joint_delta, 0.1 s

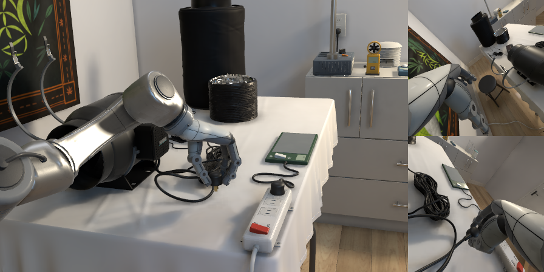R joints 29 40 -4 66 7 -67 52, 703 -647 801, 7 -7 -99, 64 -76 10, 19, tips 15 30 134, 26 67 136, 6 64 135, -11 61 131. L joints 104 39 -78 110 70 -86 95, 635 -42 1139, 0 0 -100, -100 0 0, 104, tips 9 10 133, 25 -112 135, 6 -113 135, -11 -113 131. Torso joints 697. Camera -156 -943 1184, 89 33 -31, 33 -94 -5

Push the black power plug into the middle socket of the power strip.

R499475481512464492519485t502523492i497483494m500492496
